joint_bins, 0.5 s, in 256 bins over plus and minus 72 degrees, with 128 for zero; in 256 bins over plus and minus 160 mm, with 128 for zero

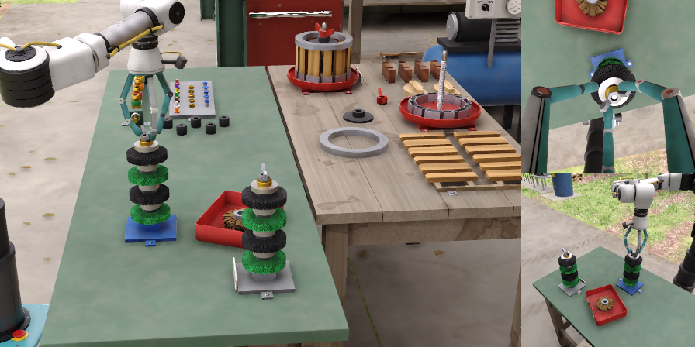R joints 78 40 -72 99 -98 101 3, 498 -120 251, 0 0 -100, -59 -80 0, 36, tips 0 -24 199, 21 12 200, -22 13 200. Torso joints 429. Base. Camera 889 -1899 947, -7 91 -41, 100 8 0

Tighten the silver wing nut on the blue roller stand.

125 129 133 127 126 130 214 49 128 128 128 128 128 128 128 128 128 128 128 128 128
